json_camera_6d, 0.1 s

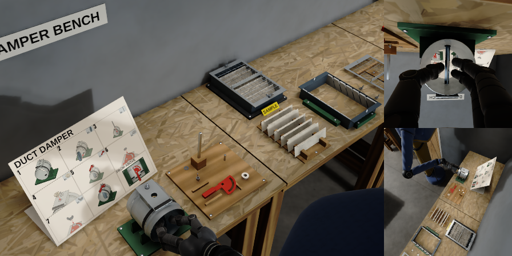R -69 285 1297, -64 -24 73, -74 44 -51, 15, tips 0 -19 176, 15 18 178, -15 18 179. Base. Camera 2086, 0 -73 -68
{"arm": {"position": [-0.069, 0.285, 1.297], "rotation": [0.198, 0.868, 0.455, -0.742, 0.436, -0.509], "gripper": 0.015, "thumb": [0.000, -0.019, 0.176], "index": [0.015, 0.018, 0.178], "middle": [-0.015, 0.018, 0.179]}, "base": [0.000, 0.000, 0.000]}

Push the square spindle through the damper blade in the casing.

{"arm": {"position": [-0.051, 0.297, 1.281], "rotation": [0.203, 0.870, 0.450, -0.742, 0.436, -0.509], "gripper": 0.015, "thumb": [0.000, -0.019, 0.176], "index": [0.015, 0.018, 0.178], "middle": [-0.015, 0.018, 0.179]}, "base": [0.000, 0.000, 0.000]}
